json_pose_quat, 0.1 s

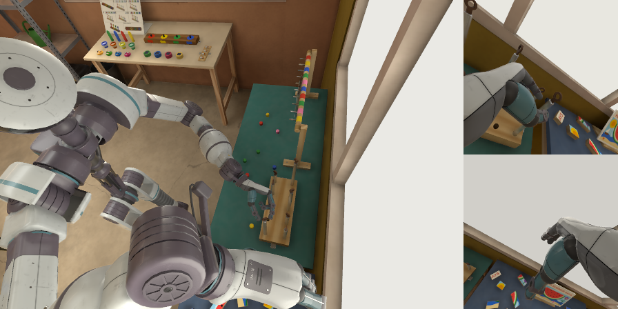R 710 -264 745, 0 0 -100, 100 0 0, 119, tips 21 -14 152, 30 130 154, 6 130 155. L 634 27 218, 33 -88 -35, -93 -35 0, 16, tips 21 -32 153, 23 -84 155, 9 -54 93. Base. Camera 717 -313 1253, -24 50 -83, 96 26 -13
{"right": {"position": [0.710, -0.264, 0.745], "rotation": [0.001, 0.707, 0.708, 0.001], "gripper": 0.119, "thumb": [0.021, -0.014, 0.152], "index": [0.030, 0.130, 0.154], "middle": [0.006, 0.130, 0.155]}, "left": {"position": [0.634, 0.027, 0.218], "rotation": [0.324, 0.674, -0.467, 0.472], "gripper": 0.016, "thumb": [0.021, -0.032, 0.153], "index": [0.023, -0.084, 0.155], "middle": [0.009, -0.054, 0.093]}, "base": [0.000, 0.000, 0.000]}

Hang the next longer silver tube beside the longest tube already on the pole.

{"left": {"position": [0.637, 0.016, 0.214], "rotation": [0.330, 0.668, -0.475, 0.468], "gripper": 0.010, "thumb": [0.021, -0.036, 0.153], "index": [0.024, -0.079, 0.155], "middle": [0.008, -0.054, 0.093]}}
